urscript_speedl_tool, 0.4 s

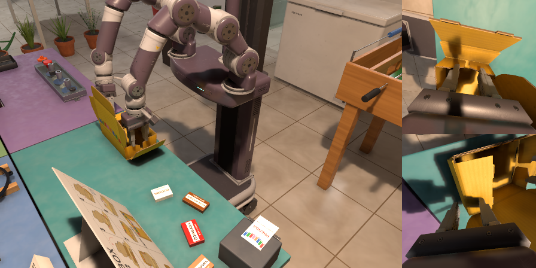R -355 690 1010, 6 92 -39, 57 -35 -74, 46. L -213 698 866, -4 100 3, -77 -1 -63, 43. Base. Camera 765, 1 61 79, 100 -2 0

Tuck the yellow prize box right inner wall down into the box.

speedl(in_tool([0.012, 0.012, 0.056, 0.37, -0.01, -0.07]), a=5) # right
rq_move(141) # right
speedl(in_tool([0.001, 0.000, 0.000, 0.00, 0.00, 0.00]), a=5) # left
rq_move(136) # left
set_base([0.000, 0.000, 0.000])
